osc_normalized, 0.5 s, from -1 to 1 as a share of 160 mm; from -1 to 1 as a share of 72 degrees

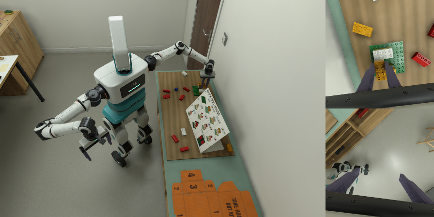R 303 -402 332, 0 0 -100, 0 -100 0, 128. L 301 701 76, 0 0 -100, -69 -72 0, 30. Base. Camera 876 -525 1336, -41 47 -78, 72 69 3

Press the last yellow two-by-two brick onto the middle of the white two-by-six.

[0.000, 0.000, 0.000, 0.000, 0.000, 0.000, -1.00, 0.005, 0.005, -0.068, 0.000, 0.000, 0.000, 1.00, 0.000, 0.000, 0.000]
